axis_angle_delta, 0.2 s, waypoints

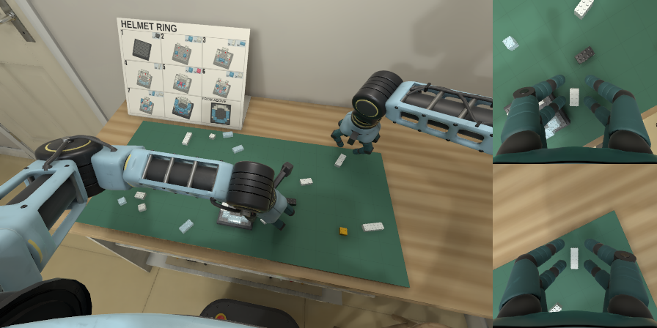R 596 -205 883, 34 -16 -93, -44 -90 -1, 27, tips 19 -22 131, 19 21 131, -19 22 131, -19 -22 131. L 373 -6 846, 32 -20 -93, -53 -85 0, 27, tips 19 22 131, 19 -21 131, -19 -22 131, -19 22 131. Base. Head 10 53. Camera 127 12 1354, 58 10 -80, 17 -98 0

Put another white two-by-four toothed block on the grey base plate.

right position: 0.0 0.0 0.0; rotation: -0.99 0.16 0.04 0.1; gripper: 2.7; index: 0.0 0.0 0.0; middle: 0.0 0.0 0.0; ring: 0.0 0.0 0.0
left position: 0.0 0.1 -0.9; rotation: 0.00 0.13 -0.99 0.2; gripper: 1.8; thumb: 0.0 -0.5 0.0; index: 0.0 0.5 0.0; middle: 0.0 0.5 0.0; ring: 0.0 -0.5 0.0
base: 0.0 0.0 0.0
head: 0.1 0.0
